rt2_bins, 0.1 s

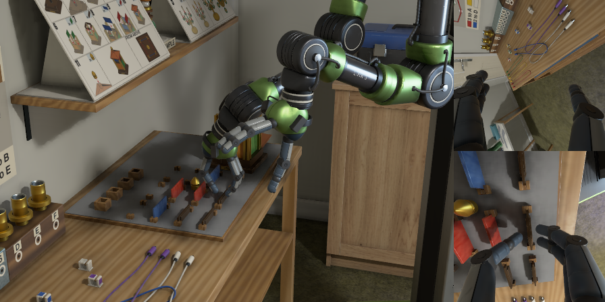R 505 40 50, -5 2 -100, -94 35 5, 21, tips 0 -20 146, 12 19 147, -12 19 147. L 461 420 272, 65 29 -71, -65 -29 -71, 126, tips 0 75 145, 12 -74 147, -12 -74 147. Base. Camera 544 1641 790, -3 -93 -37, -100 3 0

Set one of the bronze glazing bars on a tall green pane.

0 128 129 124 128 128 128 232 128 128 128 128 128 128 128 128 128 128 128 128 128 128 128 0 128 128 128 128 128 128 128 128 128 128 128 128
